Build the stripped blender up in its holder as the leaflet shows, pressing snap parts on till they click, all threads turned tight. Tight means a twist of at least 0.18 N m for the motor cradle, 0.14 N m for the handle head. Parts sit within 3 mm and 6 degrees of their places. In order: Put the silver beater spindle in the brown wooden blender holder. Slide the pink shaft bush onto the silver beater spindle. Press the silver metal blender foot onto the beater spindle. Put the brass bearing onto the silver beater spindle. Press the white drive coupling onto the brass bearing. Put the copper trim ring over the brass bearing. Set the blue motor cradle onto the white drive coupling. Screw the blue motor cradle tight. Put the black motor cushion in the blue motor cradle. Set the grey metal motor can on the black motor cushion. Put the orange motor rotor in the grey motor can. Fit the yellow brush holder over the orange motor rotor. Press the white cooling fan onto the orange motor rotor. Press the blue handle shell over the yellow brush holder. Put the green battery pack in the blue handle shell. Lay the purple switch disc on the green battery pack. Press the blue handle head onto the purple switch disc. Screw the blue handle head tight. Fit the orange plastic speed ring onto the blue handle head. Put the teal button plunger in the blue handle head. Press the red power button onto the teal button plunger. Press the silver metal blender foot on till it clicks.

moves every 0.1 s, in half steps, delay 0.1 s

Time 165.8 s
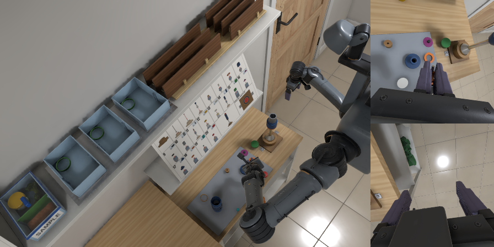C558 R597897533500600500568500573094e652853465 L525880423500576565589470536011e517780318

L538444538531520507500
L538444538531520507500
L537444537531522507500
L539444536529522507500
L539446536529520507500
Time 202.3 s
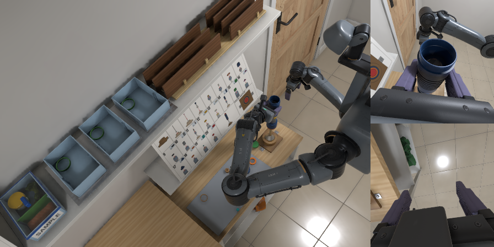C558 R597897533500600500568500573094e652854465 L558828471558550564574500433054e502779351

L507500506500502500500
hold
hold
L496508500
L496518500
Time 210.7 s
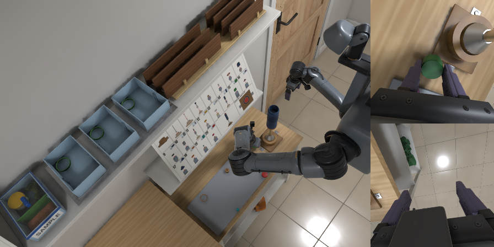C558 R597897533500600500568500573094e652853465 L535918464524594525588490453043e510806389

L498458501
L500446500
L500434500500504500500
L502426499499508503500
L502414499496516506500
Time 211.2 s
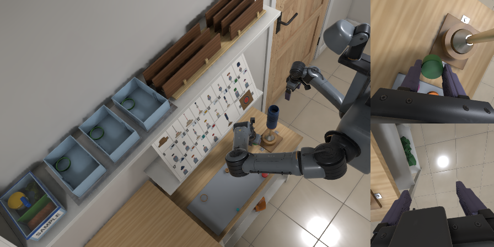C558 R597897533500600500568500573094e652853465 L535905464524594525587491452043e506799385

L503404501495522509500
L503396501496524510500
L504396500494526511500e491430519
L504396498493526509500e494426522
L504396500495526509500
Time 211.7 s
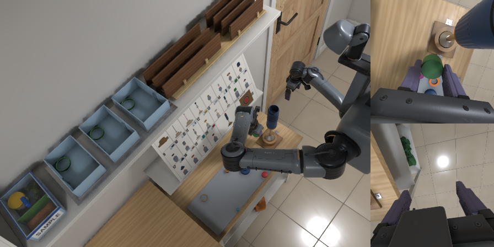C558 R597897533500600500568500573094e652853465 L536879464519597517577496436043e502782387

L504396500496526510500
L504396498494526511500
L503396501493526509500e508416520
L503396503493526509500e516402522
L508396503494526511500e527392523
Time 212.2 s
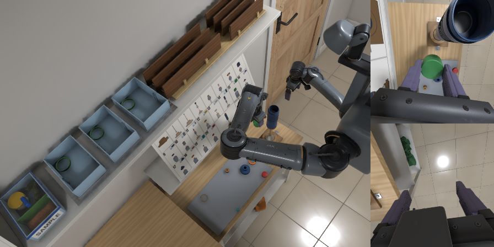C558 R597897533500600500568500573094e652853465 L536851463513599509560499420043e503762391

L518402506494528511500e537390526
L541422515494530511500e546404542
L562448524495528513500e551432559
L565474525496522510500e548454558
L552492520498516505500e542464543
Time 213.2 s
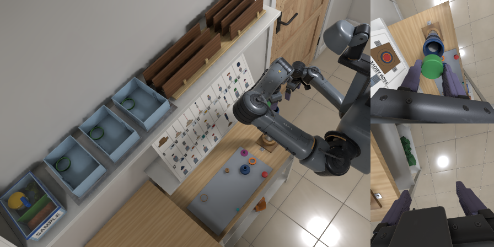C558 R597897533500600500568500573094e651854465 L552827469500600500530500404043e519732407

L520506507
L525516509
L521524509
L510524504
L503520501
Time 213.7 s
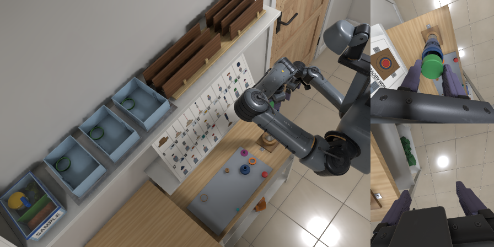C558 R597897533500600500568500573094e651854465 L557830471500600500529500404043e521734411

L500516500
L500516500
L500516500
L500516500
L500512500
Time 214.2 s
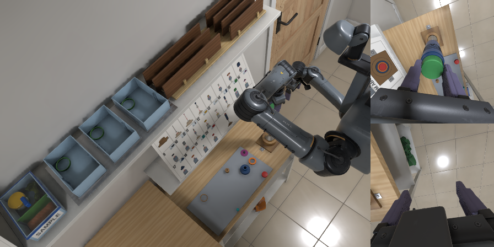C558 R597897533500600500568500573094e651854465 L557835471500600500530500404043e520737413

L500508500
L500504500
hold
hold
L500500500500500500515
hold
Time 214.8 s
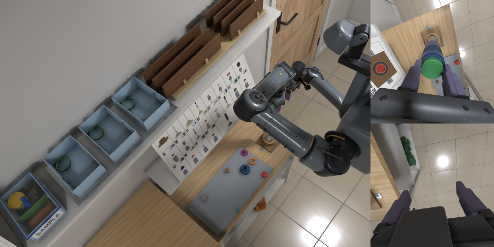C558 R597897533500600500568500573094e651854465 L557837471500600500530500404043e520738414

hold
hold
L497498499
L488498496
L473496492500500500476
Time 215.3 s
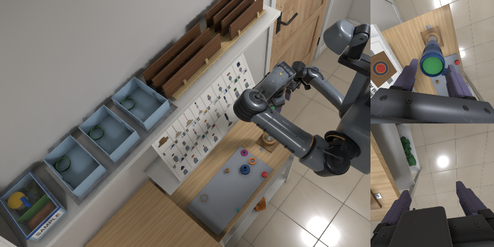C558 R597897533500600500568500573094e651854465 L556837471500600500530500404058e519738413

L457494485500498500500
L444494480500496500500
L429498469500488500500
L418506460500480500500
L427532461500474500500
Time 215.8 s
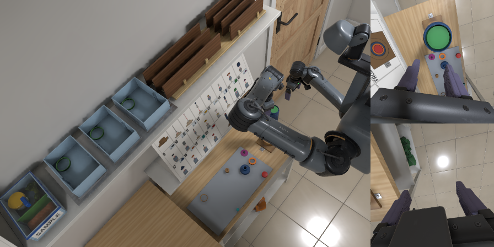C558 R597897533500600500568500573094e651854465 L541836465501600501536500407042e514738404

L441562468498470501500
L458582478498470501500e479546491
L470590485500472500500e486548502
L478594488501472502500
L480596489501474502500
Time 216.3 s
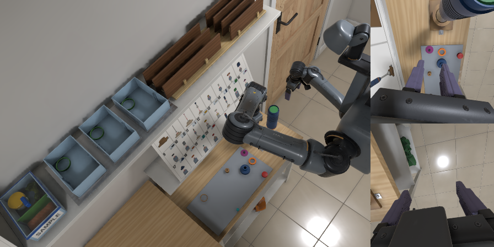C558 R597897533500600500568500573094e651854465 L528858458500600500562500421034e507751398

L480596489500474500500
L478596490500474500500
L478596490501474502500e494576500
L480594489503474501500e494582490
L480594489502474499500
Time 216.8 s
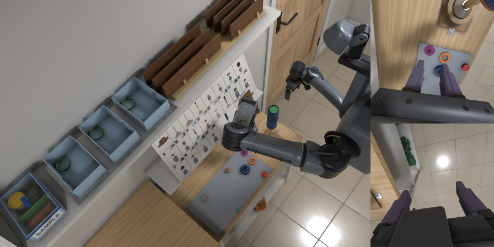C558 R597897533500600500568500573094e651854465 L523883455500600499578500437034e505767399

L480592489500474500500
L484576492501480502500
L489552494501486502500
L494526496500492500500
L498508501
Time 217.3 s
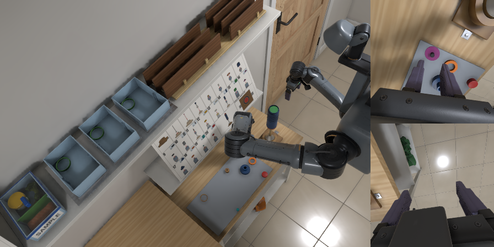C558 R597897533500600500568500573094e652853465 L518903452500600499588500453034e506783399

hold
hold
hold
hold
L500516500
L500534500e506532498
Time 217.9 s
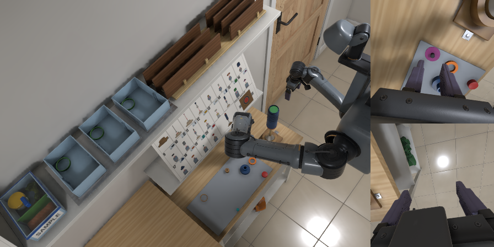C558 R597897533500600500568500573094e652853465 L518903453500600500589500453034e506784399

L502554499503500501500e509550496
L502564499e514552503
L502554499
L501538502500500500500
L498526501
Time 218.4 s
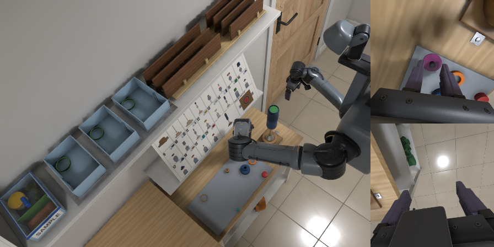C558 R597897533500600500568500573094e651854465 L519917453500600500589500454034e509795400

L500518500
hold
hold
L498500501500500500466
hold
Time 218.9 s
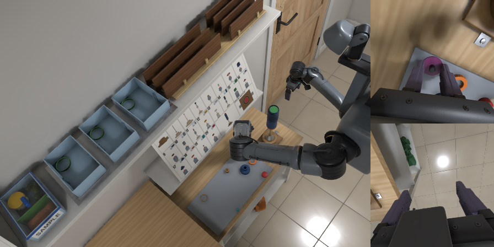C558 R597897533500600500568500573094e651854465 L519920453500600500589500454034e511798401

hold
hold
hold
hold
hold
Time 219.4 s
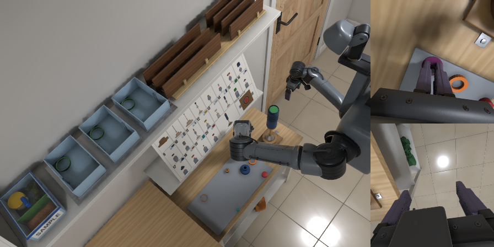C558 R597897533500600500568500573094e651854465 L519920453500600500589500454011e511798401

hold
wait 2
L500486500
L500472500
L498458501
L502446499
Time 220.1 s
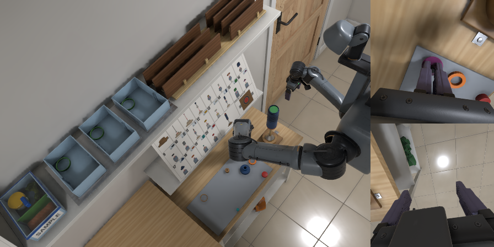C558 R597897533500600500568500573094e651853465 L518916453500600500589500454011e510796400

L504434500500504500500
L508424503500510500500
L515412509500516500500
L522402510498522501500
L524398510497524499500
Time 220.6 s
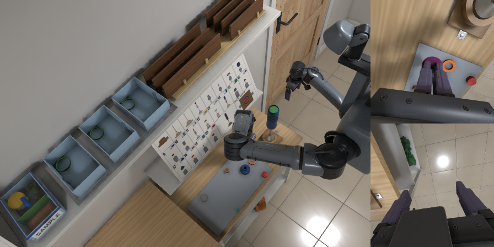C558 R597897533500600500568500573094e651854465 L521895454499600501584501446011e505784396

L524396511499526498500
Re501500502 L522396512500526500500e498430501
L524396510498524501500
L524396511497524499500
L524396511499526498500
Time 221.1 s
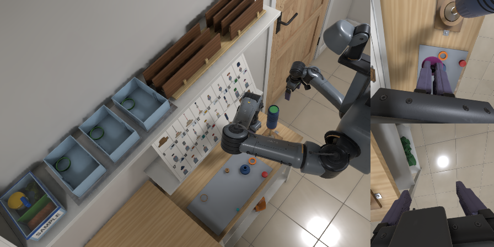C558 R597897533500600500568500573094e652853465 L528866457499600501569501427011e504765395

L524396511500526500500e511432500
L524398511498524501500e520414507
L530402515497526499500e526416511
L542408522499528498500e528434514
L563434532500528500500e536442535
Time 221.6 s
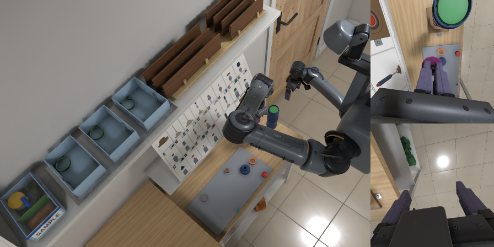C558 R597897533500600500568500573094e652853465 L535838460500600501548501412011e508745396

L577460539500528500500e547448554
L571482535500522500500e539470553
L552496526500514500500e525492539
L528502514e514500522
L509500505499502498500
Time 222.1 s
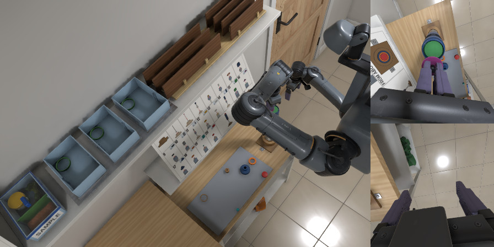C558 R597897533500600500568500573094e652853465 L552831469499600500530501405011e518734407

hold
L500500500
L503502501
L510504504
L520508507502500499500
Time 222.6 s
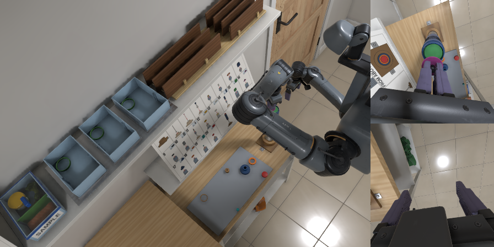C558 R597897533500600500568500573094e652853465 L553831469500600500530500405011e519735409

L521518509
L516526508
L509526505
L503520501
L500514500
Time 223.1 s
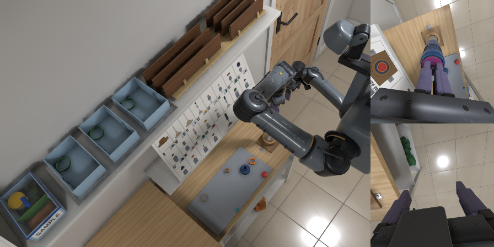C558 R597897533500600500568500573094e652853465 L557836471500600501530501405011e520738413

L500508500
L500504500
hold
hold
L500502500500500500515
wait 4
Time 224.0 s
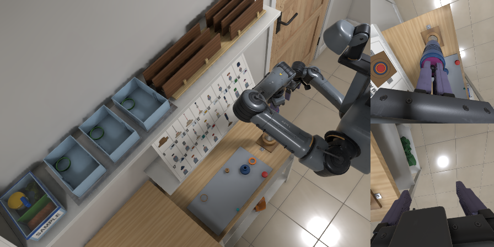C558 R597897533500600500568500573094e652853465 L557838471500600501530501405015e519739413

hold
L492498497
L480496493
L463496485500498500540
L449494476500496500540
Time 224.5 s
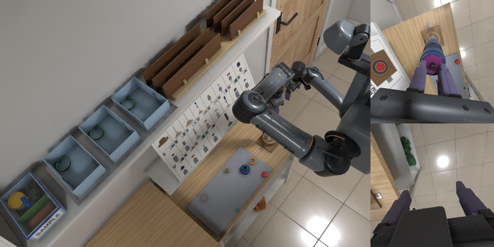C558 R597897533500600500568500573094e652853465 L555837470500600501530501405026e518739412

L441500462500488500540
L442516444500476500500
L450540437500468500500
L459564443500466500500
L465582452499464498500e473546468
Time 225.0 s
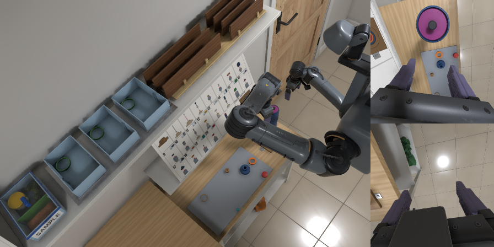C558 R597897533500600500568500573094e651853465 L539843457500600501548501412073e508744395

L468588455500464500500
L468588455500464500500
L468590455500464500500
L468590455500464500500
L469588457500464500500e485572463
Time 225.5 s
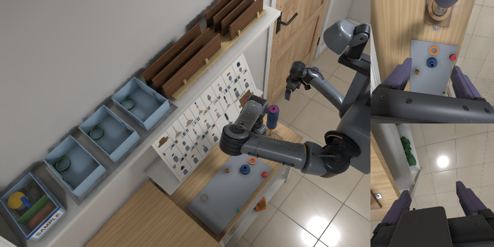C558 R597897533500600500568500573094e652853465 L531865445501600501573500431080e503757388

L468588455499466503500e487574458
Re500504500 L468590455501466502500e493566464
L468590455500464500500e497558467
L467588457500464500500e500566459
L472580460500468500500e503562460
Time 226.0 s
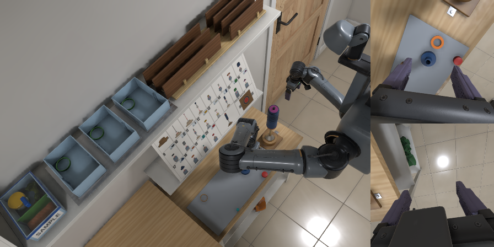C558 R597897533500600500568500573094e652854465 L522890433500600500592500460080e500775379

L480560467500476500500e504540472
L486536482501486502500
L493514494
hold
L500500500500500500500
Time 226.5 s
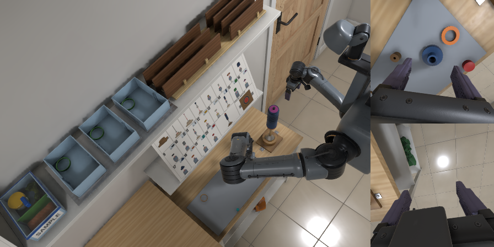C558 R597897533500600500568500573094e652853465 L517904426500600500598500478080e501785373

hold
L501508502
L501524502
L500544500
L500560500
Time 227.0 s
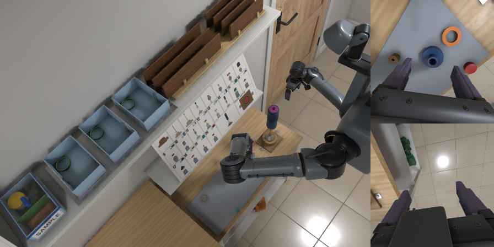C558 R597897533500600500568500573094e652853465 L517908426500600500598500478080e501786374

L500560500
L503546501
L501530502
L500520500
L500512500
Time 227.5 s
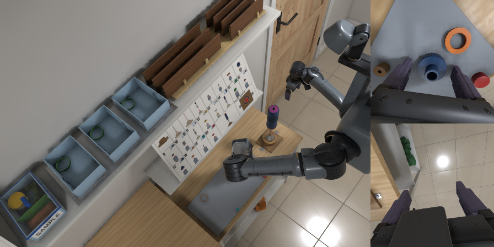C558 R597897533500600500568500573094e652853465 L517920426500600500598500478080e504795378

hold
hold
L500498500500500500460
L498500501500500500460
L498500501500500500460
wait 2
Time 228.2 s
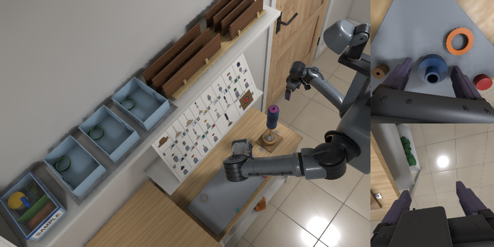C558 R597897533500600500568500573094e652853465 L517921426500600500598500478079e504796378

L500500500500500500460
L500500500500500500490
L500500500500500500490
L502500499500500500490
hold
hold
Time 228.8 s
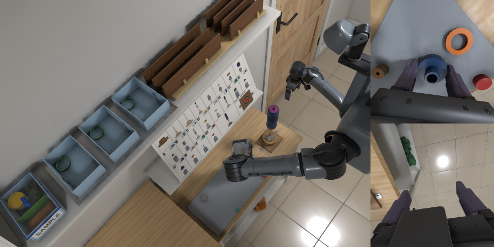C558 R597897533500600500568500573094e652853465 L517921426500600500597500478056e504796378

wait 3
L498488501
L501472502500498500500
L511448506500490500500
L527430513499484498500
L541420520499476498500
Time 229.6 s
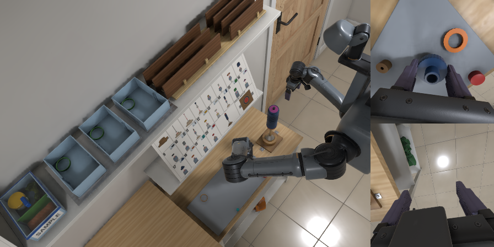C558 R597897533500600500568500573094e652853465 L518915427500600500598500481056e503793376

L549414525500470500500e492464508
L555412527500468500500
L555412527499466498500
L555412527499466498500
L557412526498468501500
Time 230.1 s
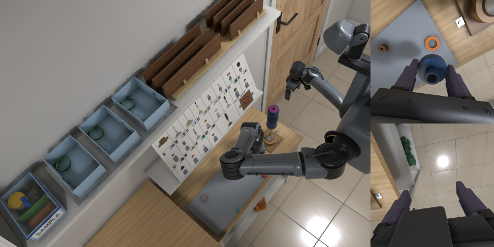C558 R597897533500600500568500573094e652853465 L531891433500600501600500509056e501783377

L555412527498468501500e502456547
L555412529499466498500e505436554
Re502500499 L555412527499466498500e512420560
L555412527499466498500e518414558
L555412527499466498500e528410557
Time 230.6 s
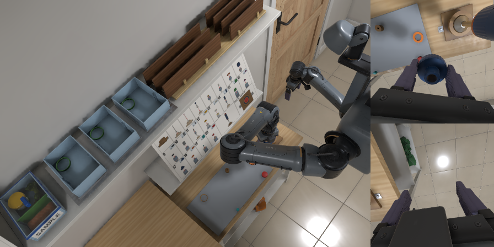C558 R597897533500600500568500573094e652853465 L548864441500600501591500542056e503764393

L555412527497466499500e530416550
L555412527500468500500e535412542
L555412527500468500500e537420537
L550414531499466498500e539434531
L543422541499464498500e543428525
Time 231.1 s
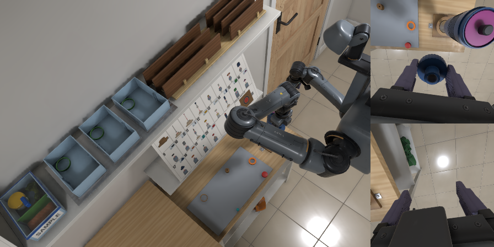C558 R597897533500600500568500573094e652853465 L562842448500600501575500566056e511745403

L520440559499462498500e541444526
L498460572500464500500
L483480568500472500500
L480494552500482500500
L486502528502490499500
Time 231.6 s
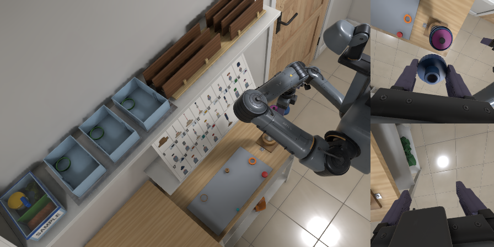C558 R597897533500600500568500573094e652854465 L565828464500600500550500587056e520734410

L495502509
hold
hold
L490502506
L478504514498500501500
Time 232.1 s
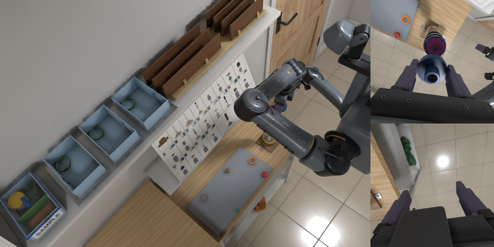C558 R597897533500600500568500573094e652854465 L563828467500600501546499589056e520735411

L468510518
L466518518
L479524511
L493524503
L500522500
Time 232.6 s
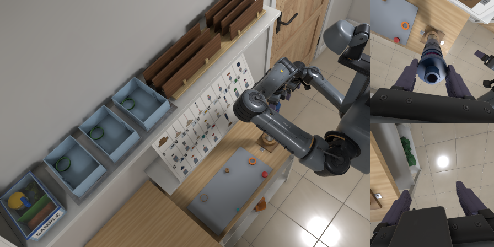C558 R597897533500600500568500573094e652854465 L557832471500600500546500589056e519737412

L500518500
L500518500
L500518500
L500514500
L500508500e503498503
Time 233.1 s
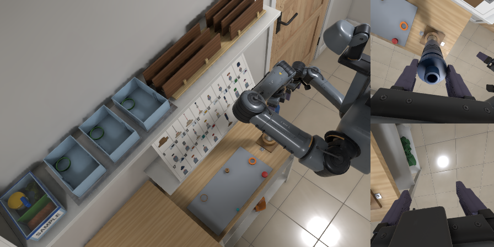C558 R597897533500600500568500573094e652854465 L557837471500600500546500589056e519741414

L500504500
hold
hold
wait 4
L498500501500524500500
L500502500500550500500
